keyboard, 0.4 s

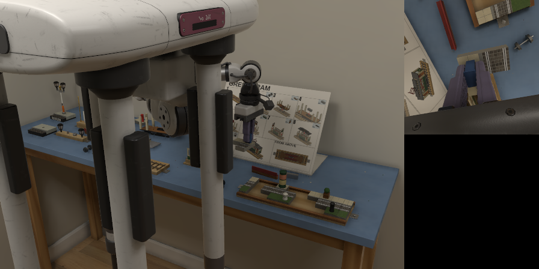R 146 509 1274, -1 100 -1, -61 -1 -79, 13. Base. Camera 655, -1 36 93, 100 2 0

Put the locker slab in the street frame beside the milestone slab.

> d82 f1 s79 q3 x13
